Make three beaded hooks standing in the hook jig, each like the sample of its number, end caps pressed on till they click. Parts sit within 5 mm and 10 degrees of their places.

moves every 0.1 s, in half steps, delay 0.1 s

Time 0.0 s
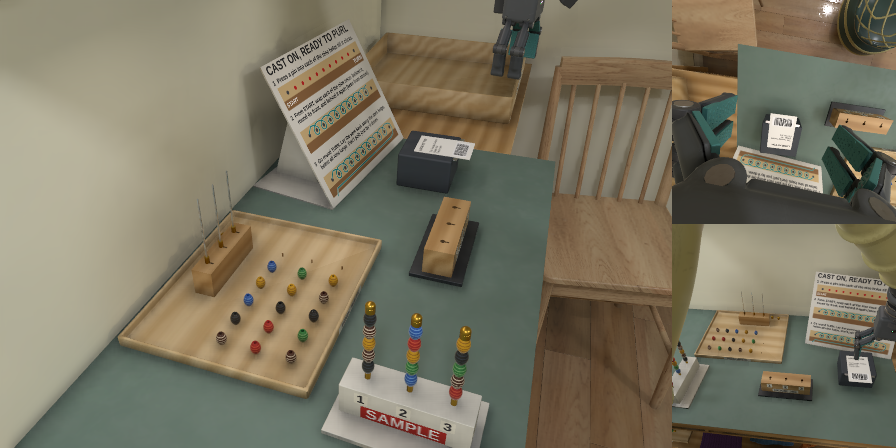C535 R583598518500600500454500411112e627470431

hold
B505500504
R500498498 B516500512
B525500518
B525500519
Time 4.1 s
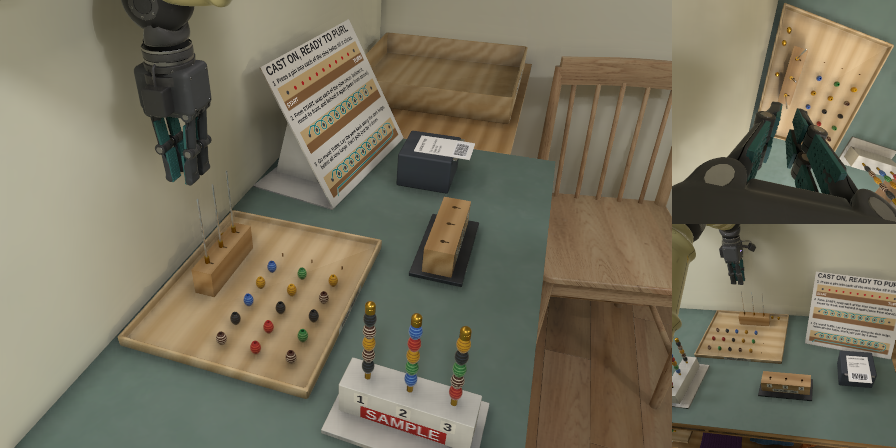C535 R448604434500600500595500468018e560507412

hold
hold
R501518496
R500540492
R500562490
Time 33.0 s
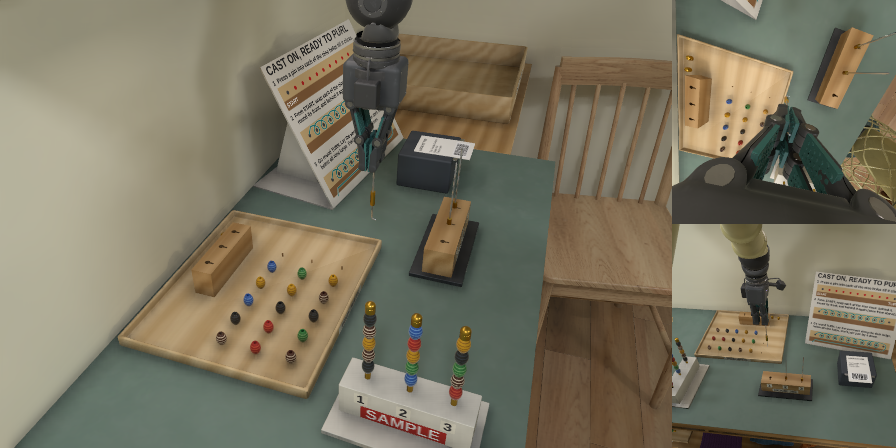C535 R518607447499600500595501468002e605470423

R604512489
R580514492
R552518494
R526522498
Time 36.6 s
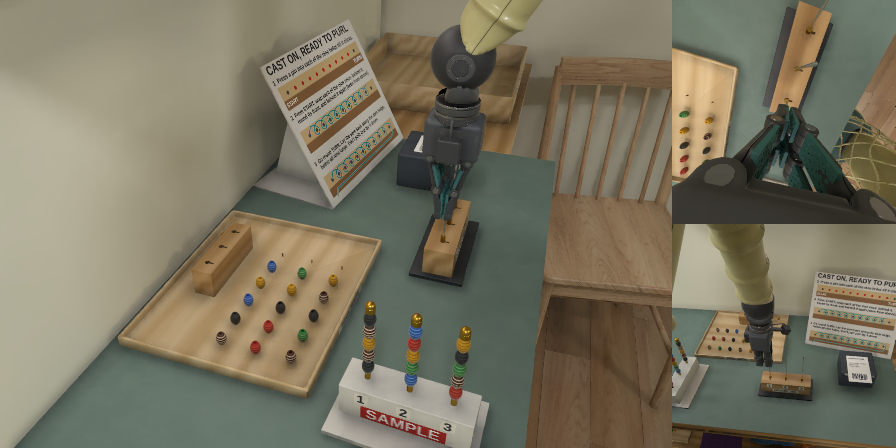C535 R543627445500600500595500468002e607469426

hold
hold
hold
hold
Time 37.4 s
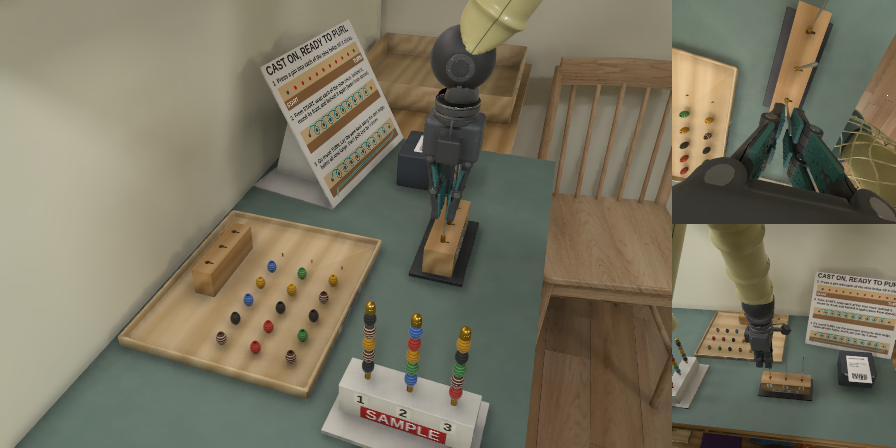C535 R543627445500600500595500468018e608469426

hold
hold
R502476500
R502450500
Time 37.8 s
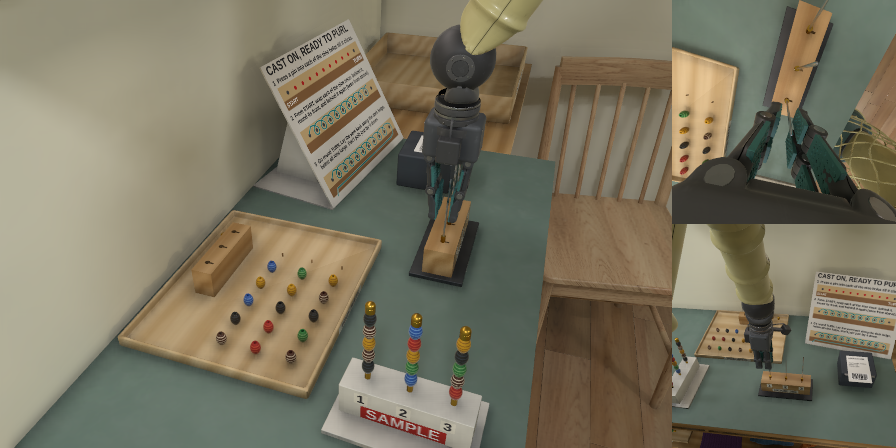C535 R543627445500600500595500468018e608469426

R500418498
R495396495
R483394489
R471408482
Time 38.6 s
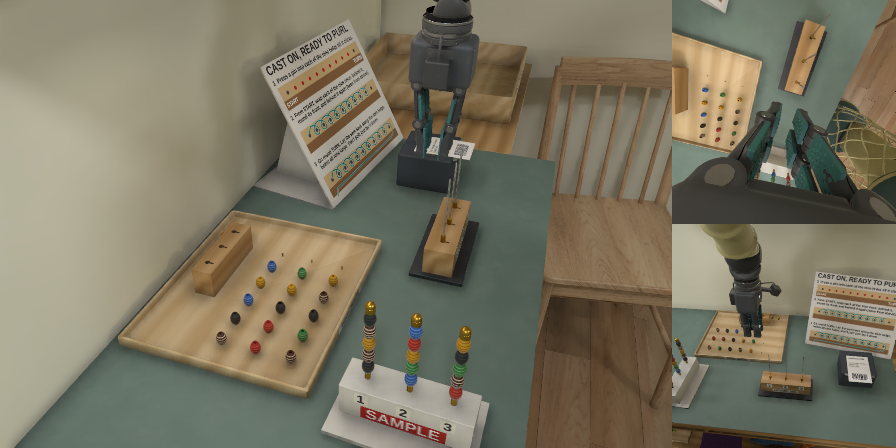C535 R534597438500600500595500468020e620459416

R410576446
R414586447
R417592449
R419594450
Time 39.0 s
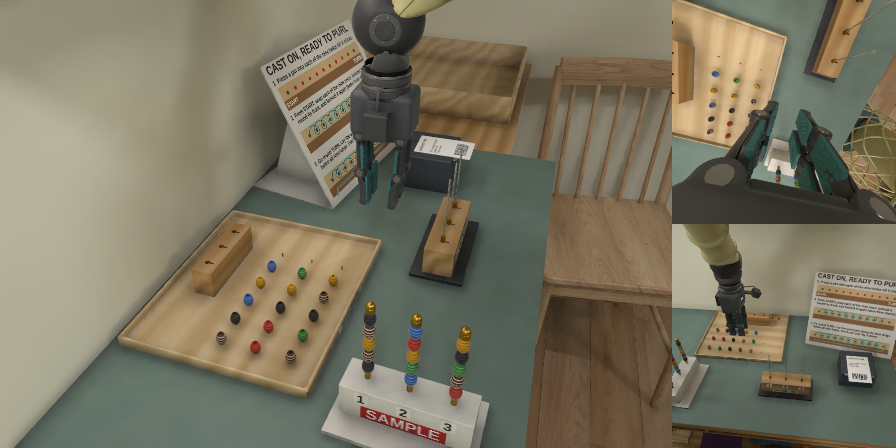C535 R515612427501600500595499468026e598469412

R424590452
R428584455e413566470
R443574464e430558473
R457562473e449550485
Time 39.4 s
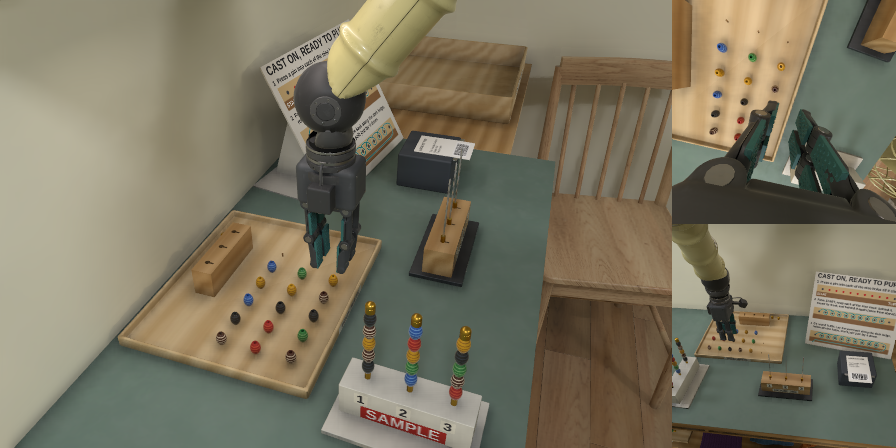C535 R498632416501600500595499468026e577484406

R477544487e468534495
R491528496e484518500
R498514500
hold
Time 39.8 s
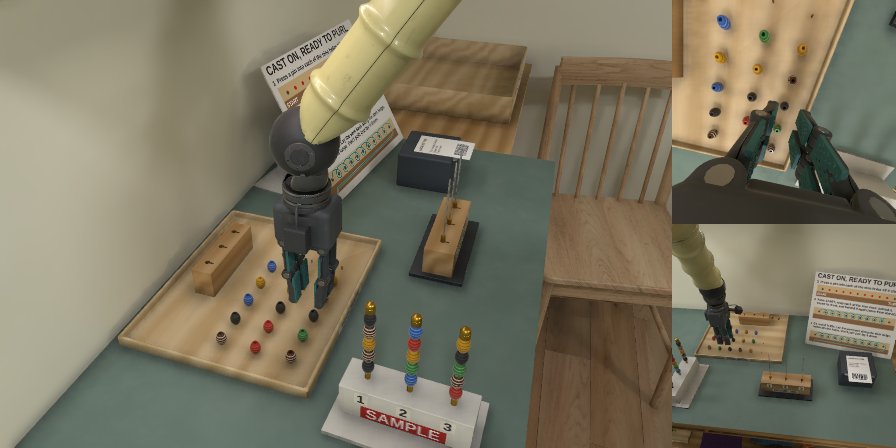C535 R492642413501600500595499468026e569492404

hold
hold
R500516498
R498534498
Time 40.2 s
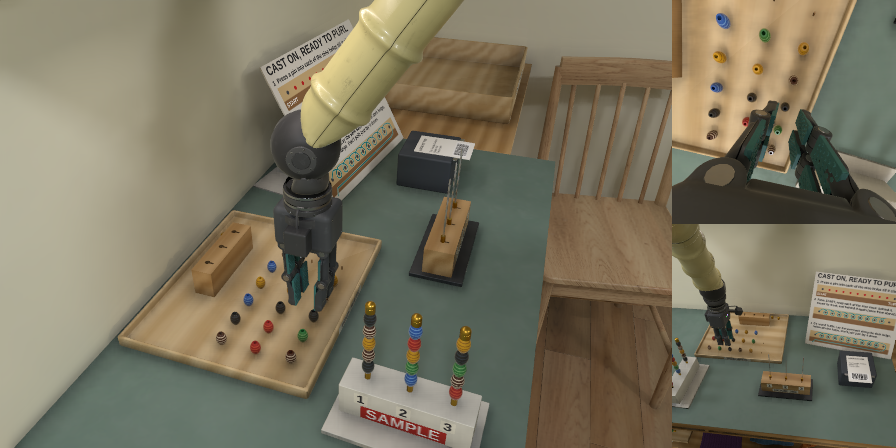C535 R492643413500600500595500468026e568493405

R498548498
R498548498
R502538498
R500522500
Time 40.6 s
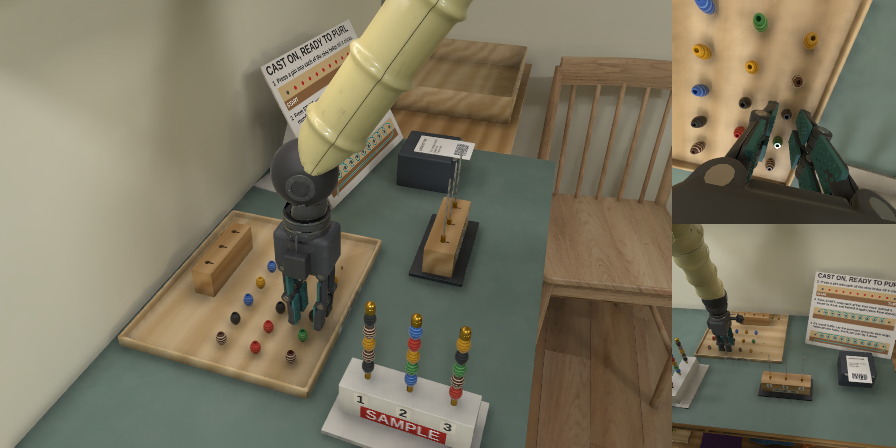C535 R491653412500600500595500468026e564499405

R500510500
hold
hold
hold
R500500500500500500485
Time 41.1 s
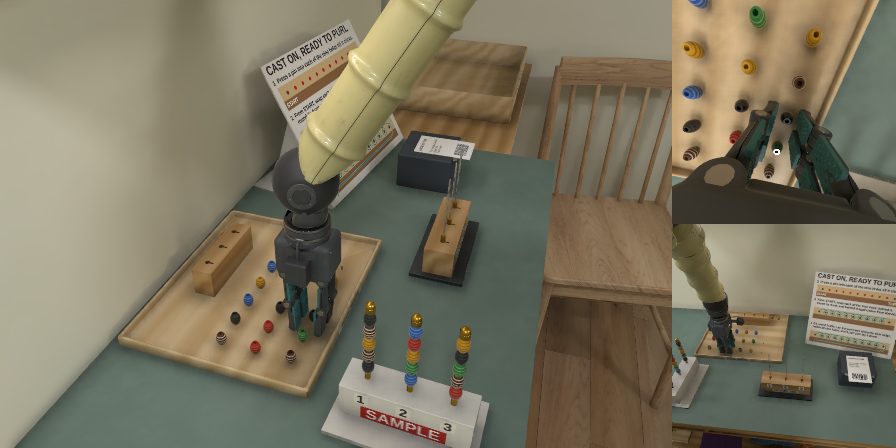C535 R491655412500600500595500468026e562501406

hold
hold
hold
R500498498500500500494
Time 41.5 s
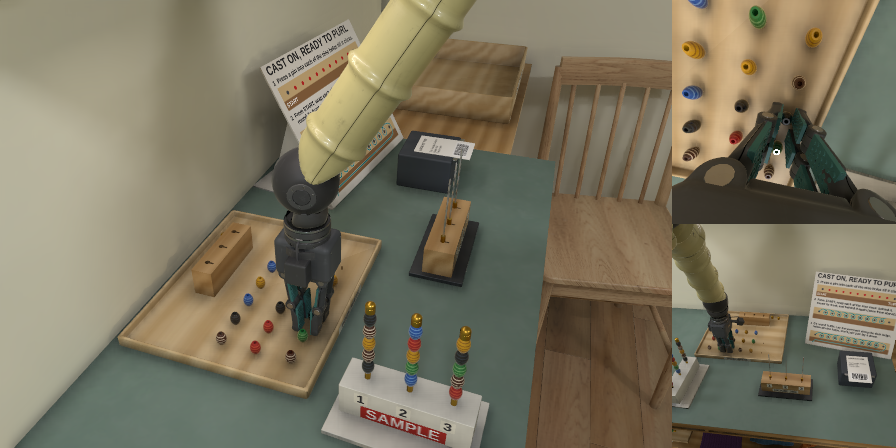C535 R491655412500600500595500468015e562501406

R500498498500500500494
R502488500
R502466500
R512436506
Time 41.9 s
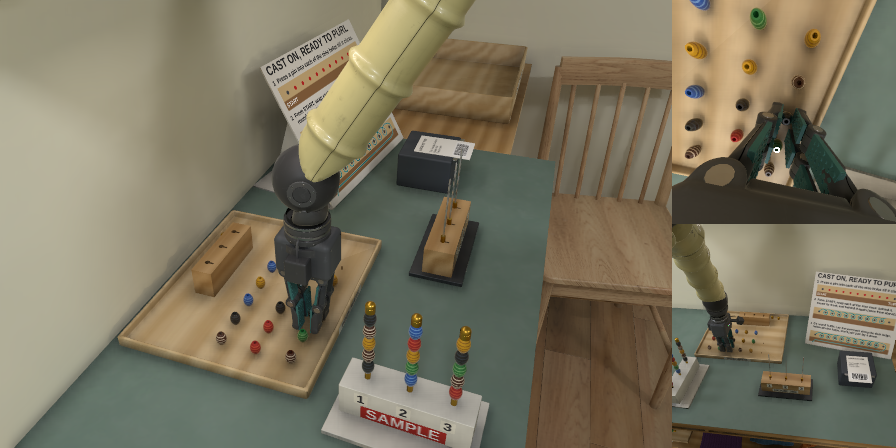C535 R491653412500600500595500468015e563500405

R531412520
R553400533
R574404545
R584410553e591424523
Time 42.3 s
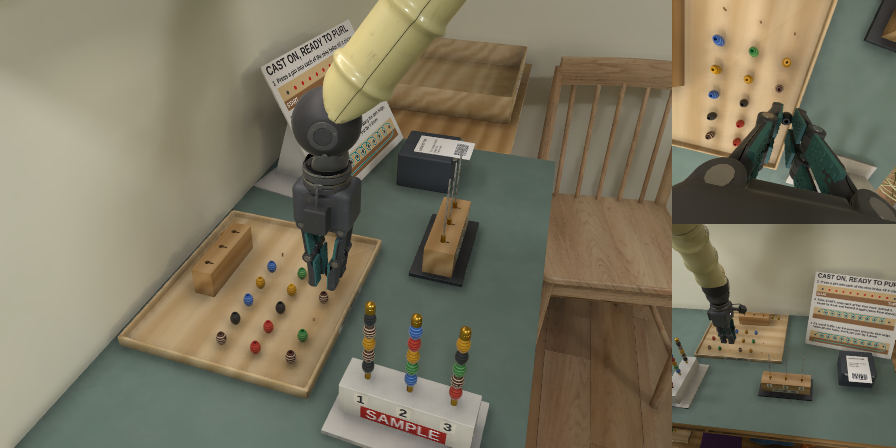C535 R500634418499600500595501468015e575487408

R589416558
R593420559
R598424560
R598436562
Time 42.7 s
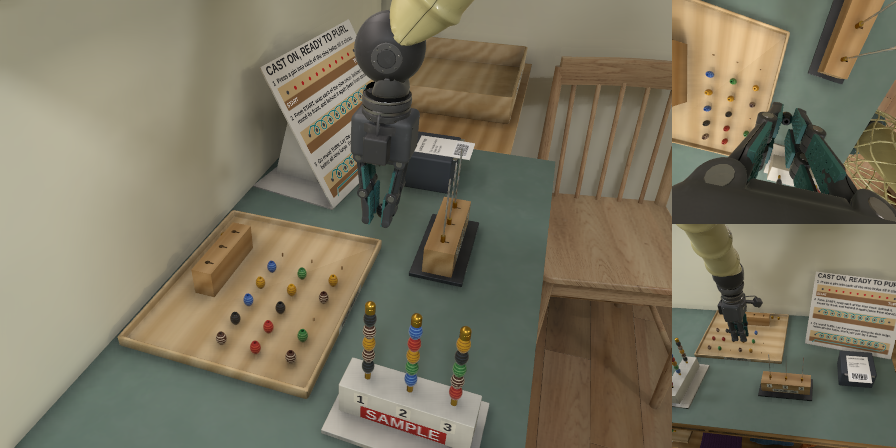C535 R519616430499600500595501468015e597471414

R598452560
R586472554
R572492547
R550508532
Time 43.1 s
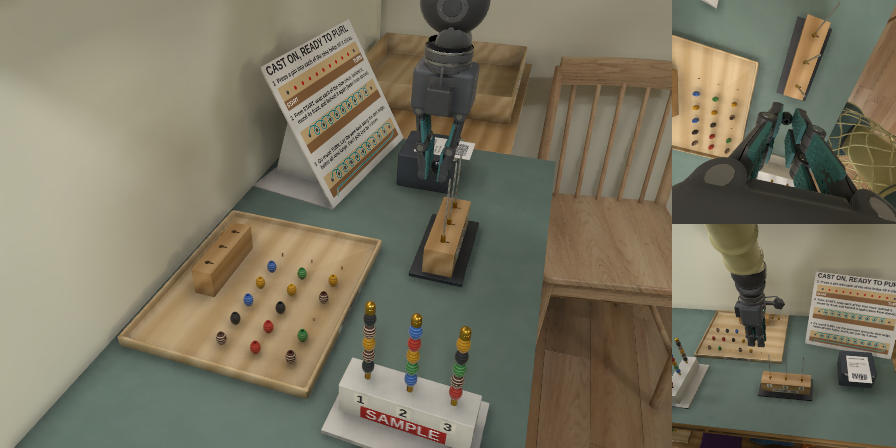C535 R539607442499600499595501468015e618462421

R524518515e500502502
R508518506
hold
hold
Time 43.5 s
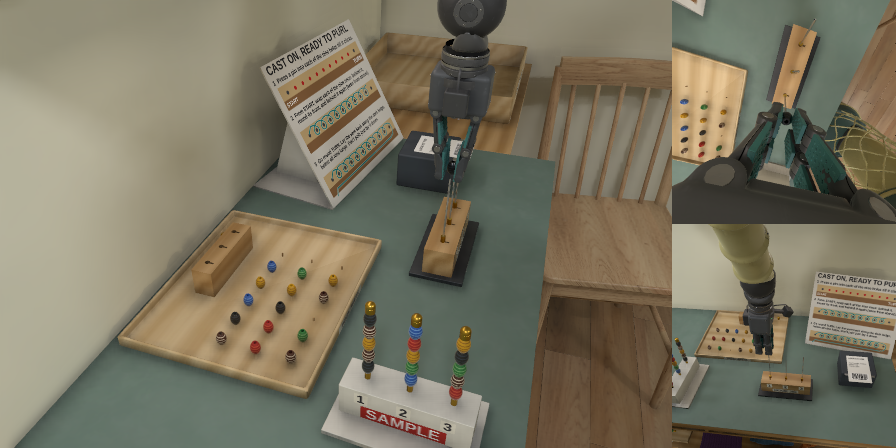C535 R544610446500600500595500468015e621462423

R502500500
hold
hold
R498502500
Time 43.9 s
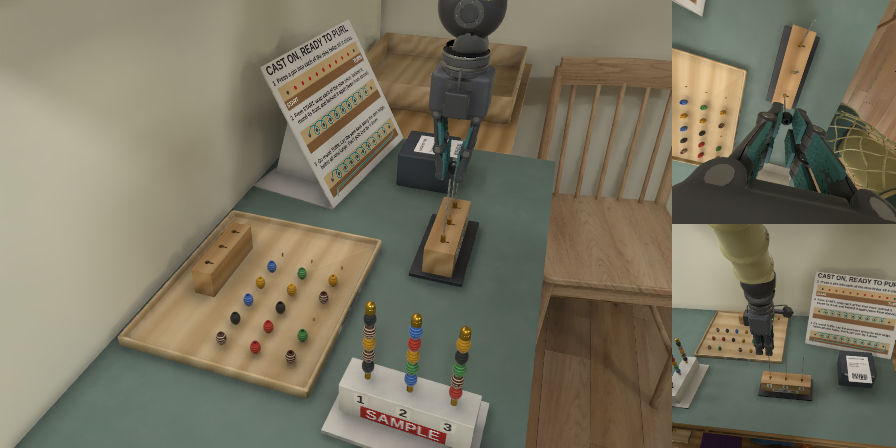C535 R544610446500600500595500468015e620462423

R498506500
R500508500
R500508500
R500508500
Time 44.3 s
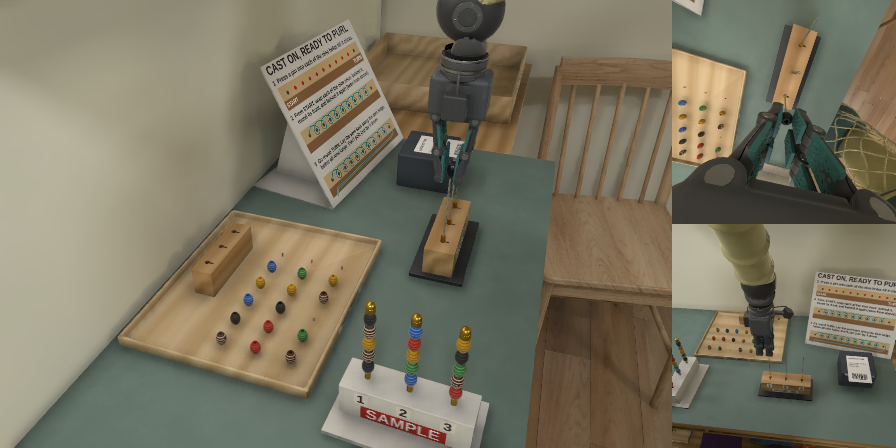C535 R544611446500600500595500468015e619462423

R500510500
R500510498
R500508498
hold
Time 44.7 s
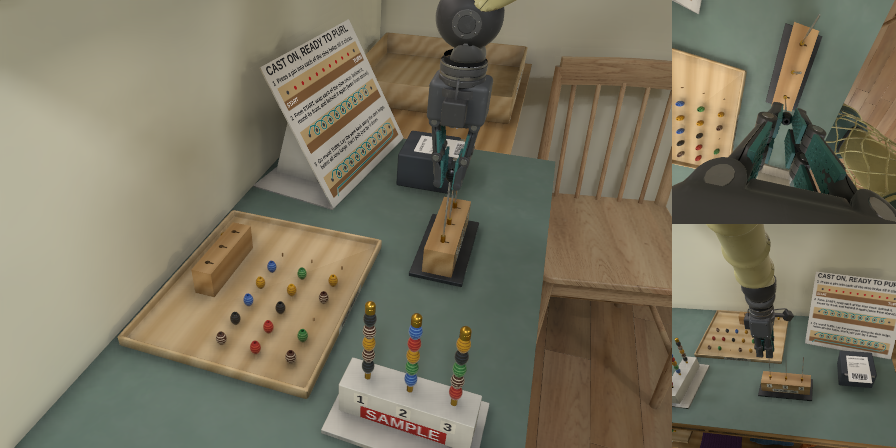C535 R544613446500600500595500468015e618463424

hold
hold
R500520500
R500544500
R498562500
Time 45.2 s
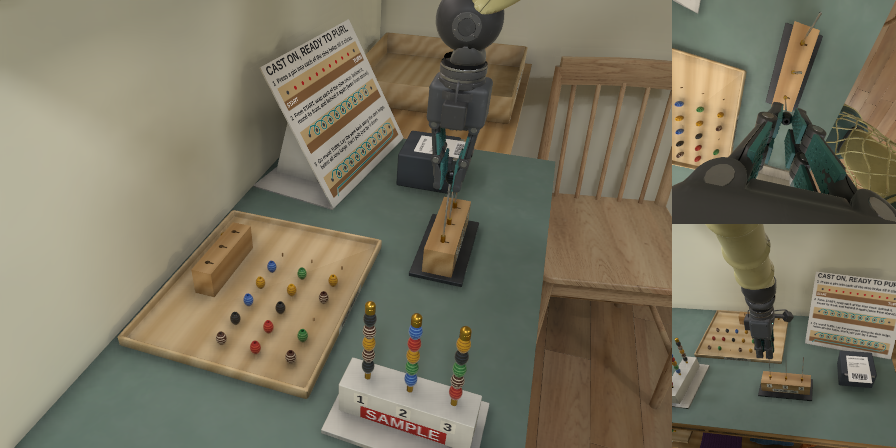C535 R544615446500600500595500468015e616464424

R500570500
R500570500
R500564500
R500546500
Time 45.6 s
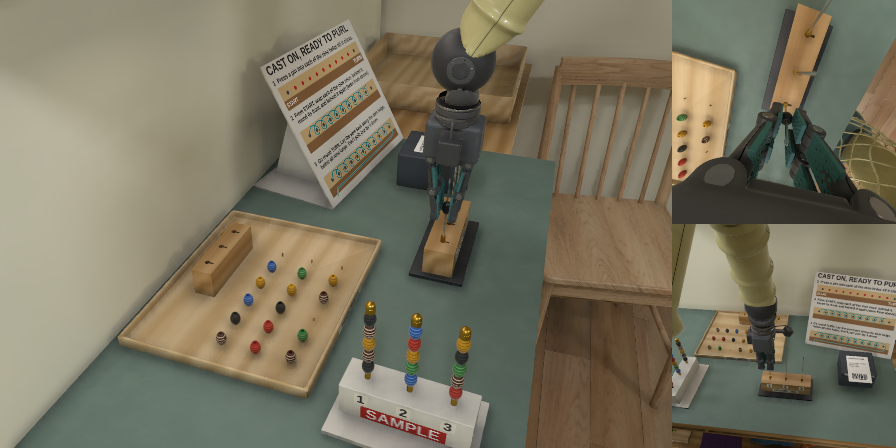C535 R544630446500600500595500468015e606471428

R502528500500500502511
R502512498
hold
hold
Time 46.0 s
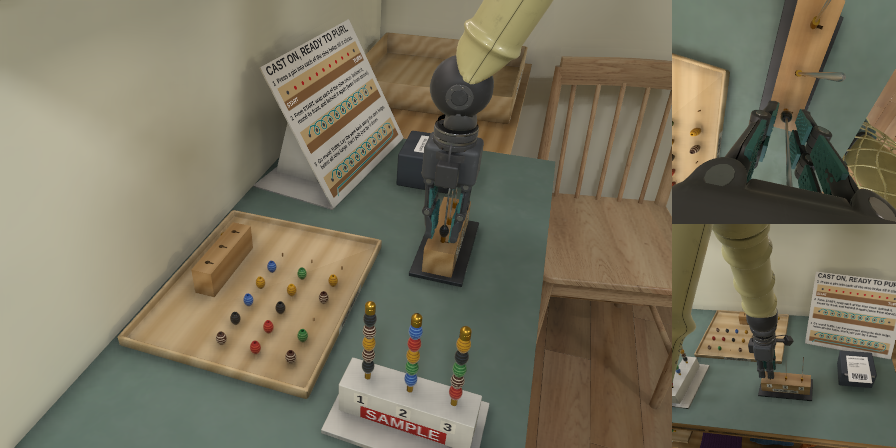C535 R544637446499600500595500468026e601475430

hold
hold
hold
hold
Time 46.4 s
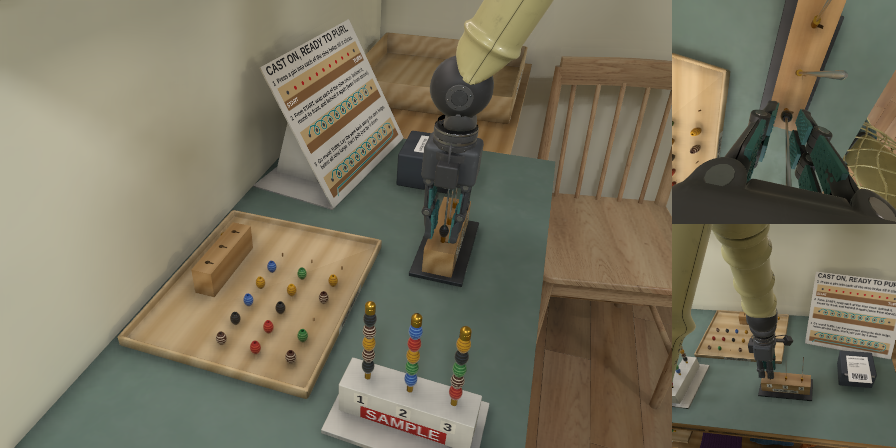C535 R544637446499600500595501468026e601475430

hold
R500478500
R500452500
R502420498e550458475
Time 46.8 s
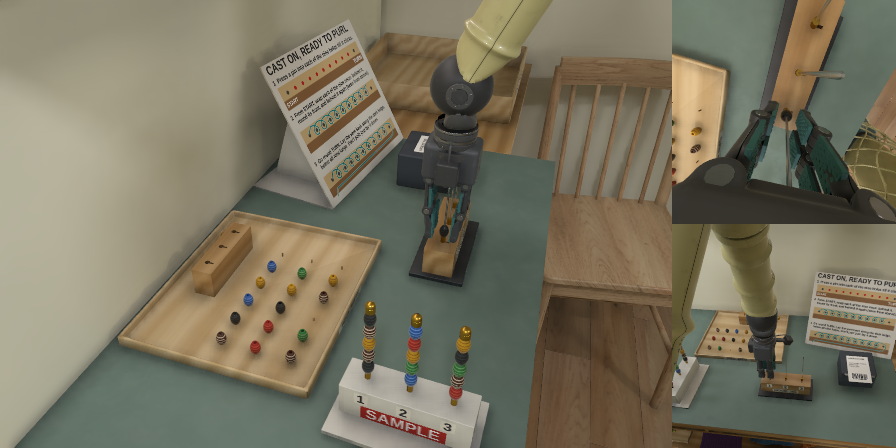C535 R544636446500600500595500468026e603474430

R502396498e567448469
R496384499e575450471
R487388499e568460474
R471412498e539478481
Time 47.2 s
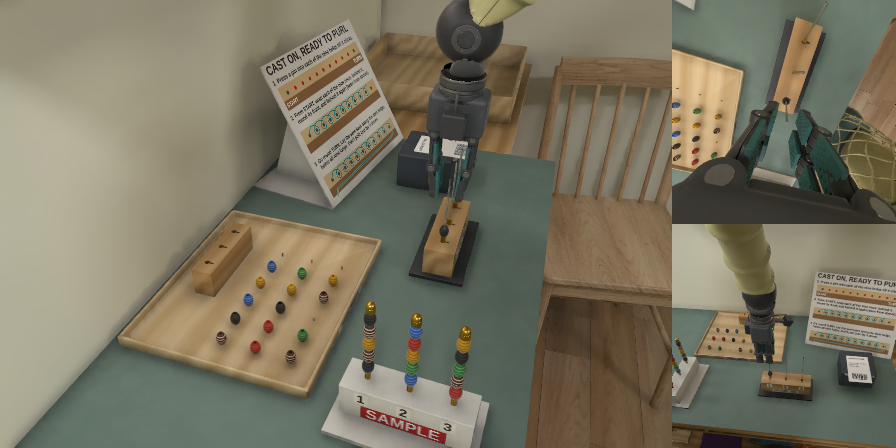C535 R544615446499600500595501468026e617463424

R450442497e503496487
R425486494e456516497
R405522495e421536503
R392552494e399552506
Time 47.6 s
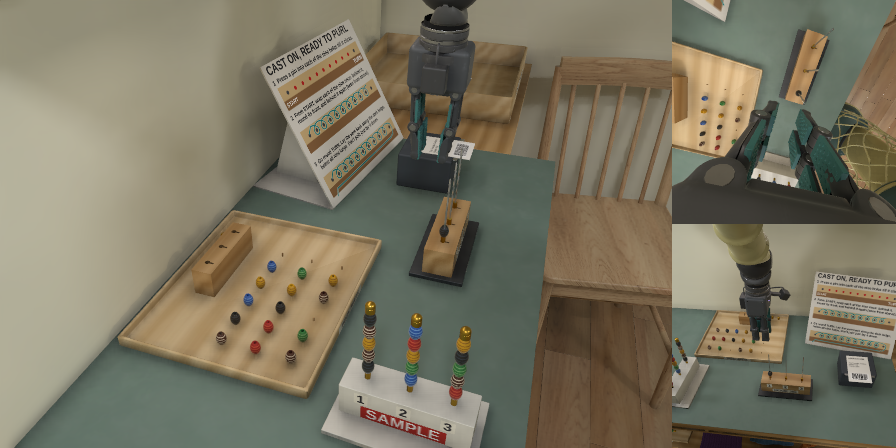C535 R534601445499600500595501468026e618462421

R390566494e393564508
R392572492e393570508
R392574492e397576507
R390572492
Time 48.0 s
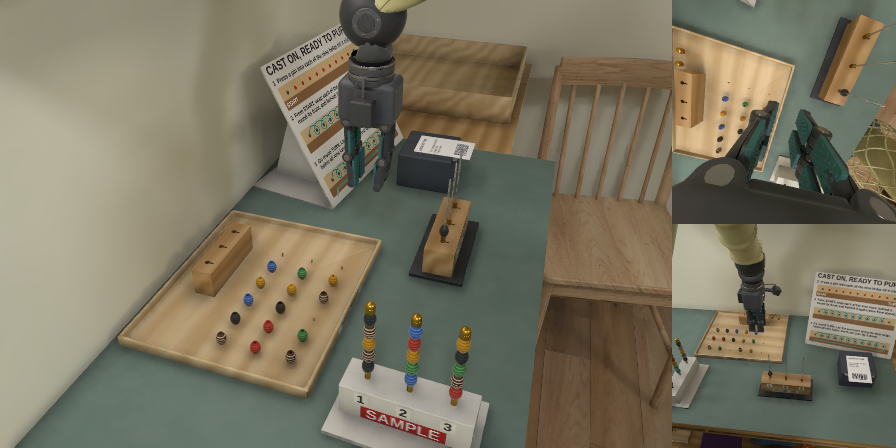C535 R510614444501600500595499468026e595475422

R390572494
R394570493
R402566493
R421558495
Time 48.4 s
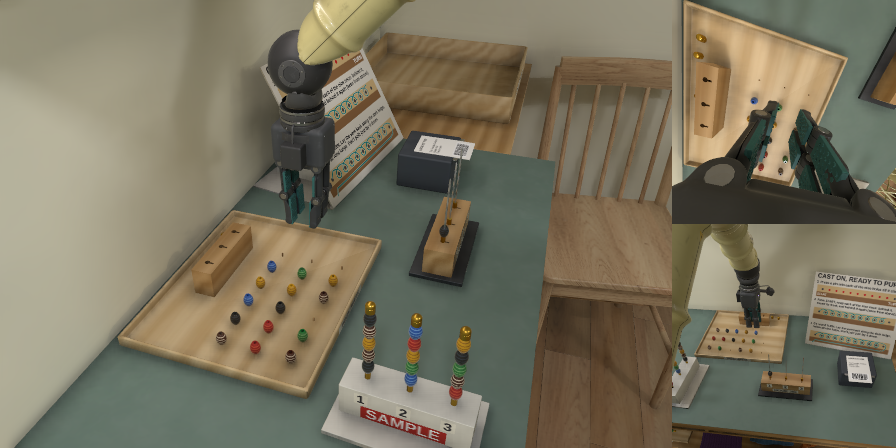C535 R486630443501600499595499468026e575493422

R441550495
R467538497
R487528499
R498514498
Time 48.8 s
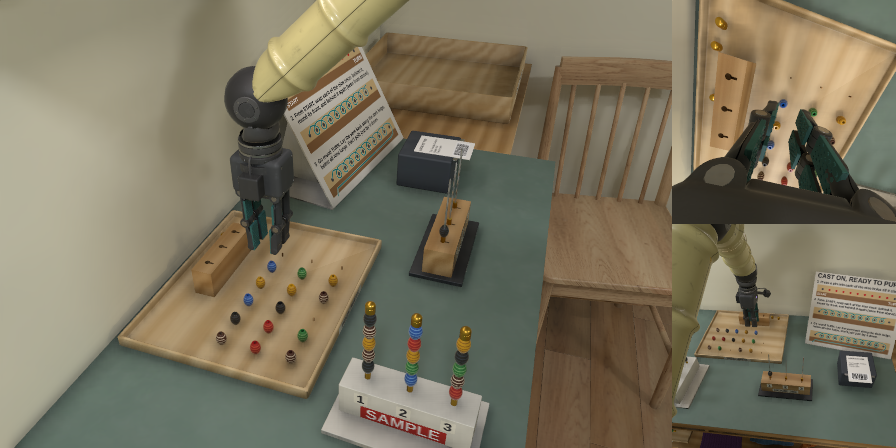C535 R473641442500600500595499468026e564507422

R500504498
hold
hold
R500518500
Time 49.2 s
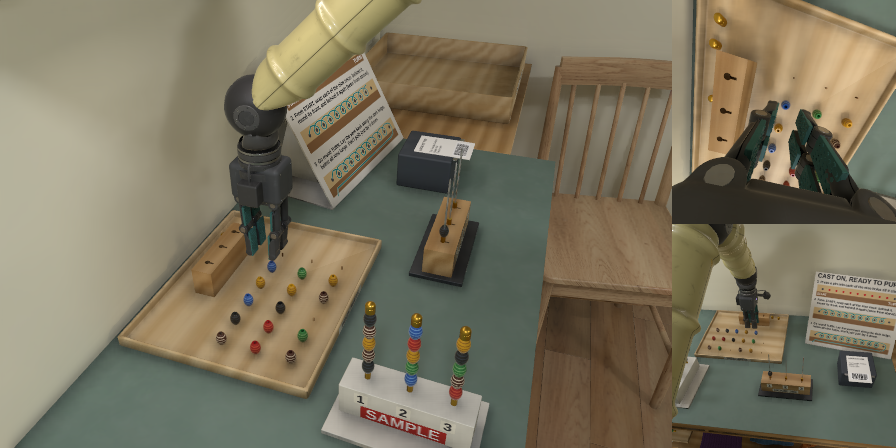C535 R473643442500600500595500468026e563508422

R500536500
R498548500
R500548500
R502538500
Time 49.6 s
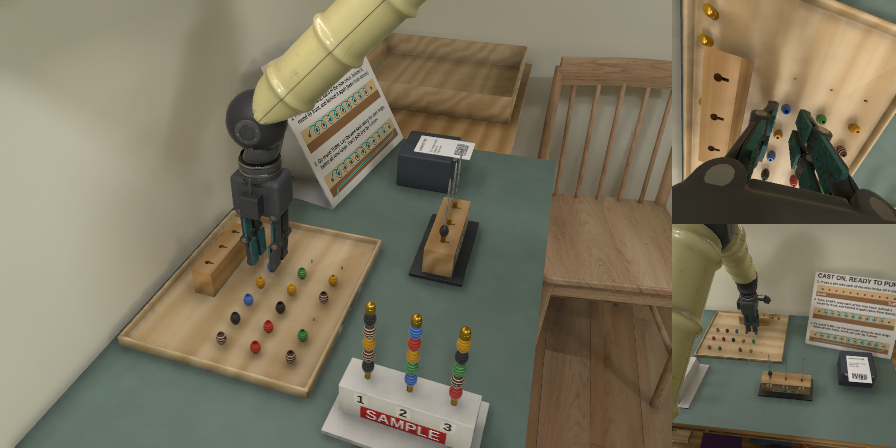C535 R472649442500600500595500468026e561512423

R500524500
R500510500
hold
hold
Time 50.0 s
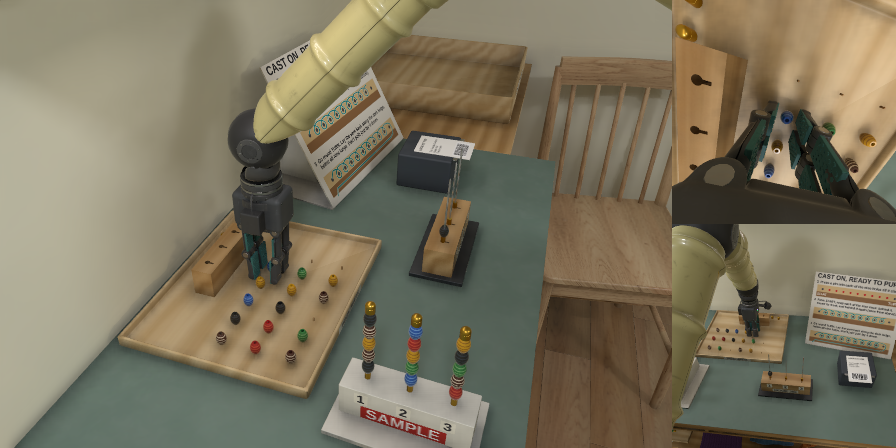C535 R472655442500600500595500468026e559516424

hold
R500500500502500500485
hold
hold
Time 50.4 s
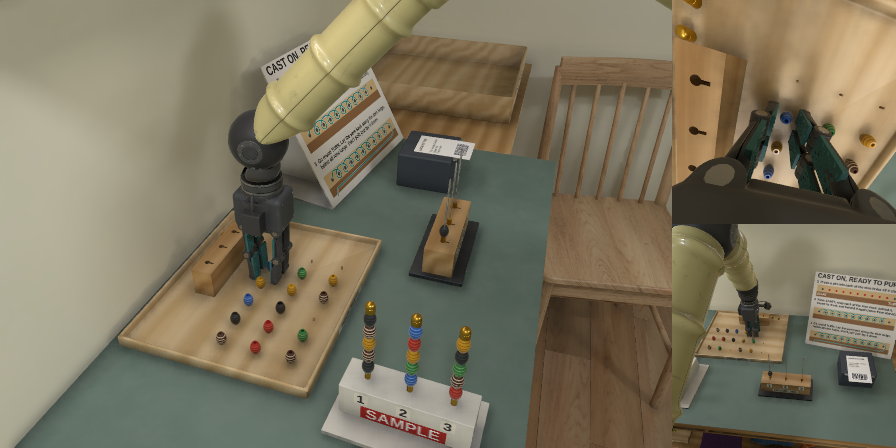C535 R473656442500600500595501468020e559516423

hold
R500496500500500500494
R500476500
R506452499
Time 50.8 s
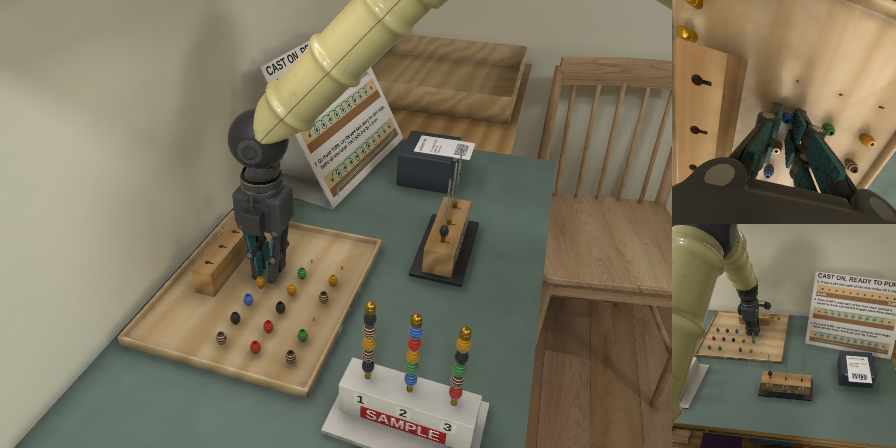C535 R473655442500600501595500468015e559516423

R528424504
R552408511e553420500
R573402516e571408505
R588402519e582406508
